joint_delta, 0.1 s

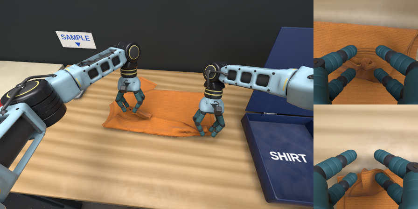R joints 95 22 -119 68 -55 90 127, 458 -150 861, -50 0 -87, -1 100 0, 22, tips 19 -19 131, 19 19 131, -19 21 131, -19 -21 131. L joints 77 20 -77 56 87 -106 -54, 526 155 884, -34 0 -94, -1 100 0, 24, tips 19 21 131, 19 -19 131, -19 -22 130, -19 20 131. Torso joints 668. Base. Head 6 49. Camera 133 8 1366, 65 7 -75, 10 -100 0

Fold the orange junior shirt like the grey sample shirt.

R500500500500500500500524t500489500i500513500m500511500r500488500 L500500500500500500500523t500511500i500488500m500490501r500513500 B500500500 E500500
